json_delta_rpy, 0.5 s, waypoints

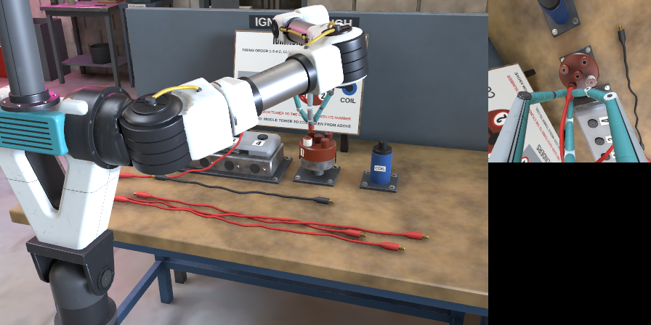R 732 -283 165, 17 3 -99, -64 76 -9, 11, tips 0 -12 197, 10 5 198, -10 7 198. Base. Camera -615 -610 699, 84 34 -43, 36 -93 -4

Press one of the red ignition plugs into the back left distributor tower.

{"arm": {"position": {"x": -2.4, "y": -2.7, "z": -7.4}, "rotation": {"roll": 0.4, "pitch": -0.4, "yaw": -0.1}, "grip": 0.13, "thumb": {"thumb_x": 0.0, "thumb_y": 21.6, "thumb_z": -8.6}, "index": {"index_x": -28.7, "index_y": -16.2, "index_z": -14.8}, "middle": {"middle_x": 28.7, "middle_y": -17.1, "middle_z": -14.9}}, "base": {"forward": 0.0, "left": 0.4, "turn_left": 0.0}}
